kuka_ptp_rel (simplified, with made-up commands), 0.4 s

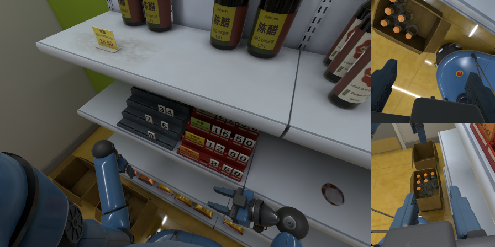R joints 7 -30 142 61 -94 -67, 288 -45 949, 22 85 -47, 97 -25 0, 45. L joints 32 -5 115 0 -110 -28, 349 386 786, 0 0 -100, 7 -100 0, 94. Torso joints 636. Base. Head 13 51. Camera 104 17 1556, 62 14 -77, 22 -98 0

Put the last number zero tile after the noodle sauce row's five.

END
